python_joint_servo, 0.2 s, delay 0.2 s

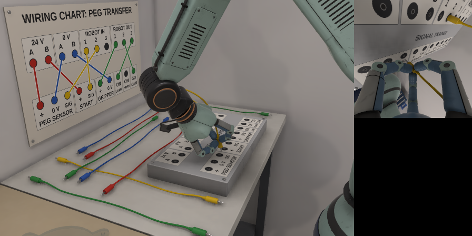R joints -3 24 119 -42 65 151, 305 -137 80, -38 -62 -69, -30 -62 72, 8, tips 0 -10 131, 13 4 132, -11 6 132. Torso joints 255. Base. Camera 139 612 436, 33 -87 -36, -94 -35 -1
arm.servo_j([-0.044, 0.421, 2.083, -0.733, 1.138, 2.644])
arm.gripper.move(0.008)
arm.move_thumb(0.000, -0.010, 0.131)
arm.move_index(0.013, 0.004, 0.132)
arm.move_middle(-0.011, 0.006, 0.132)
torso.move(0.255)
base.move(0.000, 0.000, 0.000)

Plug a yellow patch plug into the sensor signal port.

arm.servo_j([-0.044, 0.420, 2.083, -0.733, 1.138, 2.642])
arm.gripper.move(0.000)
arm.move_thumb(0.000, -0.009, 0.130)
arm.move_index(0.006, 0.003, 0.128)
arm.move_middle(-0.005, 0.003, 0.128)
